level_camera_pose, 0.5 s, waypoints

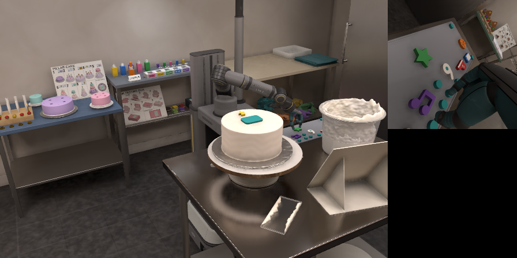R 504 825 1767, 9 98 -17, 88 0 47, 19, tips 12 18 104, 12 61 106, 5 36 62. Base. Camera 895, -2 42 91, 100 4 0
R626706692509598483588500547019t500500500i500500500m500500500 B500500500

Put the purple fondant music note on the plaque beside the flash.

R627708693509598483588500548019t500498500i500501500
